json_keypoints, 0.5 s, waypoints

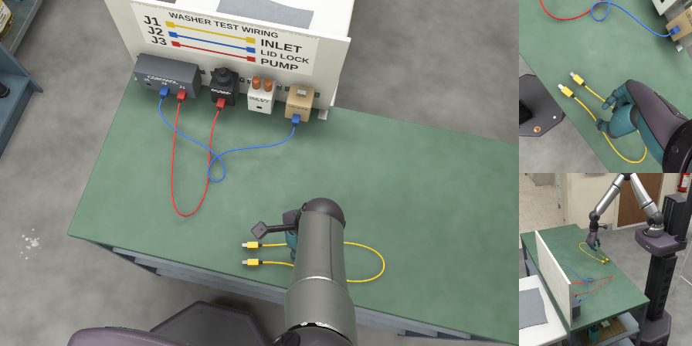R 390 -179 79, -48 -12 -87, 79 36 -49, 10, tips 15 29 124, 15 65 126, 6 43 74, -10 40 66, -22 39 59. Base. Camera 216 -147 987, 34 8 -94, 23 -97 0
{"arm": {"points": [448.0, -164.8, 182.9, 377.9, -184.5, 86.3, 402.1, -173.6, 71.3], "thumb": [14.9, 28.7, 124.2], "index": [15.3, 64.9, 125.6], "middle": [6.3, 43.4, 74.0], "ring": [-9.8, 40.2, 66.1], "little": [-21.6, 39.4, 59.3]}, "base": [0.0, 0.0, 0.000]}

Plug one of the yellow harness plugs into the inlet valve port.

{"arm": {"points": [422.0, -178.0, 180.0, 362.2, -150.3, 78.5, 389.8, -138.9, 70.1], "thumb": [15.5, 28.5, 124.4], "index": [15.1, 64.7, 125.5], "middle": [6.1, 43.6, 73.9], "ring": [-9.8, 40.2, 66.2], "little": [-21.4, 39.1, 59.3]}}
